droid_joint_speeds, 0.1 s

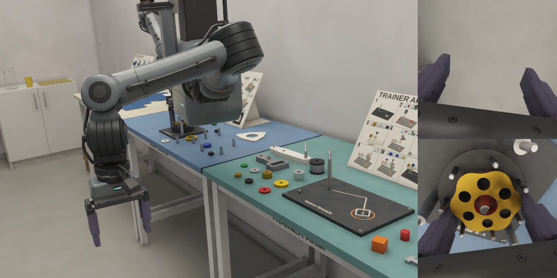R joints -13 130 -101 112 22 23 39, -37 -643 59, -2 9 -100, -77 64 7, 85. L joints 1 113 -14 100 -74 20 17, 349 600 173, 0 0 -100, 99 13 0, 94. Torso joints 398. Base. Camera 359 1403 601, -24 -92 -30, -96 27 -7

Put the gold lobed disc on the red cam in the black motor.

[0.02, 0.00, -0.04, 0.08, 0.02, -0.16, -0.05, 0.20, 0.01, 0.00, -0.01, -0.01, 0.00, 0.00, -0.01, 0.00, 0.000, 0.000, 0.000, 0.00]
